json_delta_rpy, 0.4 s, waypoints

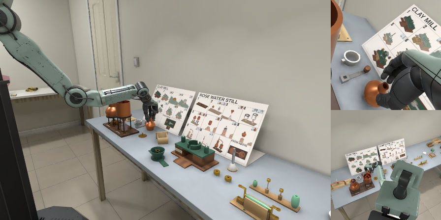R 592 436 83, 2 8 -100, 26 96 8, 37, tips 19 28 149, 31 84 150, 8 84 150, -13 48 80. Base. Camera 809 -779 486, -9 96 -27, 100 9 -1

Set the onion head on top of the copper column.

{"arm": {"position": {"x": 0.0, "y": 0.1, "z": -2.5}, "rotation": {"roll": 0.1, "pitch": -0.1, "yaw": 0.0}, "grip": 0.25, "thumb": {"thumb_x": 0.0, "thumb_y": 6.0, "thumb_z": 0.0}, "index": {"index_x": 0.0, "index_y": -6.0, "index_z": 0.0}, "middle": {"middle_x": 0.0, "middle_y": -5.0, "middle_z": 0.0}, "ring": {"ring_x": 0.0, "ring_y": 0.0, "ring_z": 0.1}}, "base": {"forward": -0.2, "left": 0.0, "turn_left": 0.0}}
